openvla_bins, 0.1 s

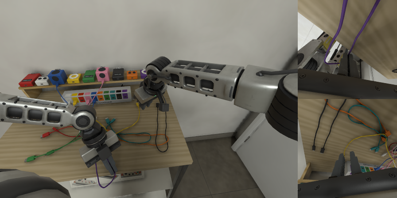R -15 26 543, -21 52 83, -78 42 -46, 15. L -123 239 445, 30 90 32, 76 -43 49, 2. Base. Head 25 42. Camera 504, 0 -74 -67

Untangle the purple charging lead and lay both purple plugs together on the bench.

128 128 128 128 128 128 35 128 128 129 128 128 128 0 128 128 128 128 128
